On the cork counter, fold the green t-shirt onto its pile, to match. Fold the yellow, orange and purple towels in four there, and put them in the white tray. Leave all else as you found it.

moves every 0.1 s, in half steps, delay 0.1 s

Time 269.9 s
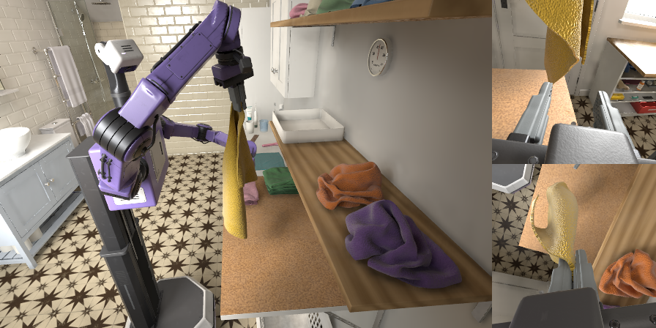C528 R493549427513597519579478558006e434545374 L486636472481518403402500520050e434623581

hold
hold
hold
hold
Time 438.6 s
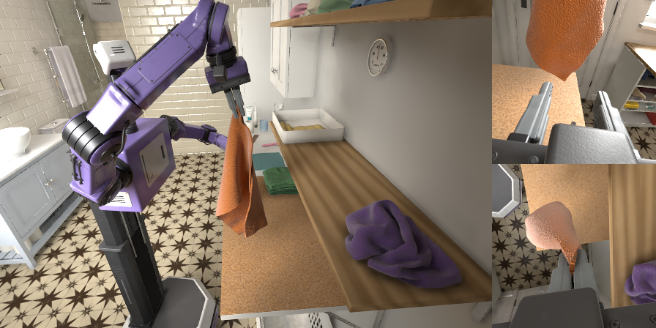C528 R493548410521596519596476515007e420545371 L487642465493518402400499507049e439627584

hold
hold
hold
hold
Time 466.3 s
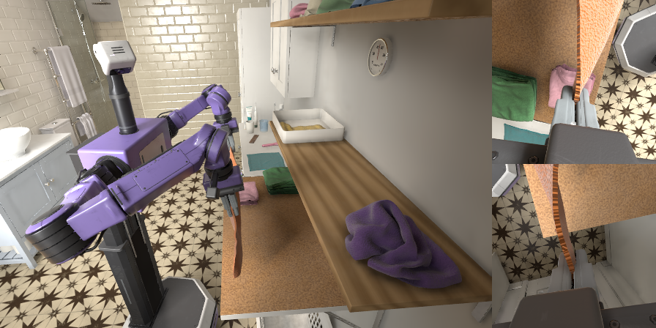C528 R487610388518598506598482507007e410581341 L480610488517598496402517494006e454570571

L500500500
hold
hold
hold
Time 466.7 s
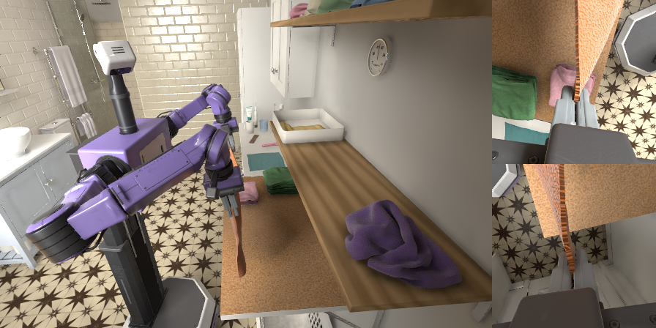C528 R487610388517598506598482507007e410581341 L481610488518598496402517494006e454570571

hold
hold
hold
hold
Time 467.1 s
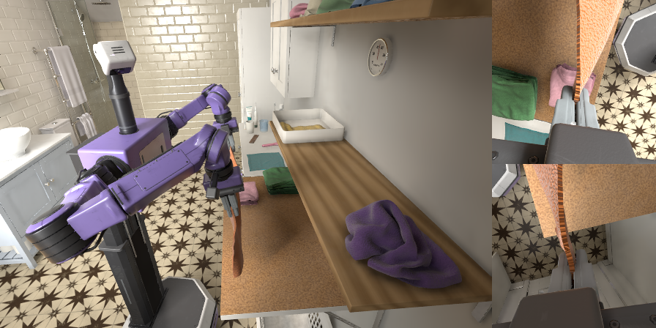C528 R487610388518598506598482507007e410581341 L480610488518598496402517494006e454570571

hold
hold
hold
hold
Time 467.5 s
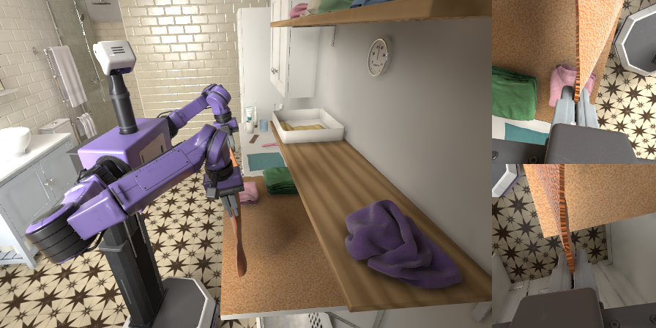C528 R487610388518598506598482507007e410581341 L480610488518598496402517494006e454570571

hold
hold
hold
hold
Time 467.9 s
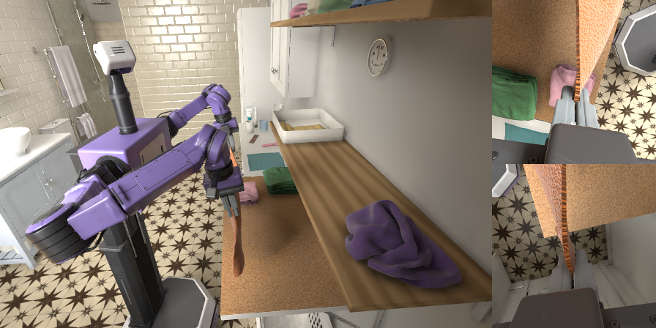C528 R487610388518598506598482507007e410581341 L480610488518598496402517494006e454570571

hold
hold
hold
hold
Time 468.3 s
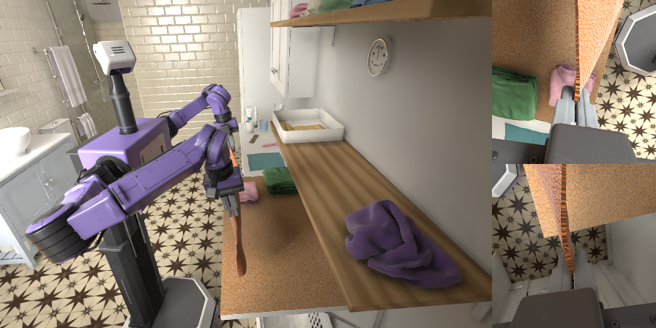C528 R487610388518598506598482507007e410581341 L480610488518598496402517494006e454570571

hold
hold
hold
hold
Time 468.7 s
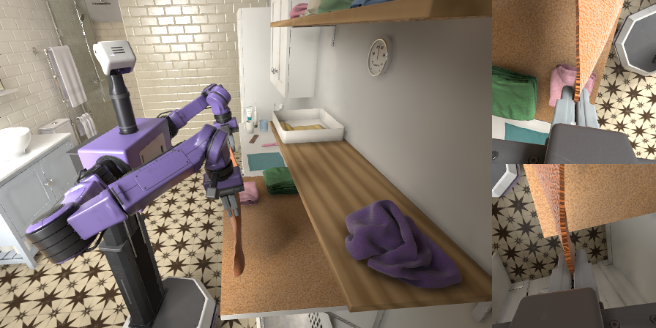C528 R487610388517598506598482507007e410581341 L480610488518598496402517494006e454570571

hold
hold
hold
R499506499500502500500 L499508501500498500500
